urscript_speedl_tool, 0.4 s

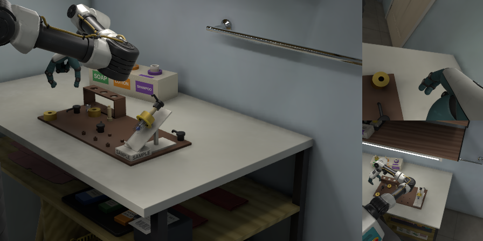R -371 572 1859, -2 100 2, -100 -2 3, 57, tips 15 11 124, 23 83 126, 6 83 125, -10 40 66, -21 39 60. Base. Camera 1469, 0 35 94, 100 0 0

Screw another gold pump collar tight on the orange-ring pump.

speedl(in_tool([0.141, 0.062, 0.054, 0.02, 0.04, -0.67]), a=5)
rq_move(104)
set_thumb([0.000, 0.000, 0.000])
set_index([0.000, 0.000, 0.000])
set_middle([0.000, 0.000, 0.000])
set_ring([0.000, 0.000, 0.000])
set_little([0.000, 0.000, 0.000])
set_base([0.000, 0.000, 0.000])
